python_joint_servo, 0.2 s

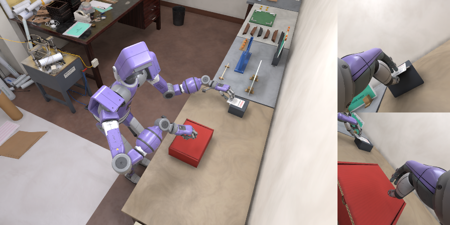R joints 88 46 -70 130 30 -66 52, 494 -36 152, 32 12 -94, 79 51 33, 24, tips 15 27 124, 24 66 125, 6 66 126, -10 40 66. L joints 42 19 34 84 65 -47 -56, 609 450 84, 71 -4 -71, -70 5 -71, 18, tips 15 -29 124, 24 -60 126, 6 -63 125, -10 -41 66. Torso joints 438. Base. Camera 706 -748 1269, -28 57 -77, 89 45 1
right.servo_j([1.530, 0.804, -1.226, 2.275, 0.520, -1.151, 0.902])
right.gripper.move(0.024)
right.move_thumb(0.015, 0.027, 0.124)
right.move_index(0.024, 0.066, 0.125)
right.move_middle(0.006, 0.066, 0.126)
right.move_ring(-0.010, 0.040, 0.066)
left.servo_j([0.741, 0.337, 0.585, 1.458, 1.142, -0.822, -0.970])
left.gripper.move(0.018)
left.move_thumb(0.015, -0.029, 0.124)
left.move_index(0.024, -0.060, 0.126)
left.move_middle(0.006, -0.063, 0.125)
left.move_ring(-0.010, -0.041, 0.066)
torso.move(0.438)
base.move(0.000, 0.000, 0.000)

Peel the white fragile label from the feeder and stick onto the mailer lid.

right.move_thumb(0.015, 0.027, 0.125)
right.move_middle(0.006, 0.066, 0.125)
left.gripper.move(0.009)
left.move_thumb(0.015, -0.033, 0.124)
left.move_index(0.024, -0.054, 0.126)
left.move_middle(0.006, -0.058, 0.125)
left.move_ring(-0.010, -0.041, 0.067)
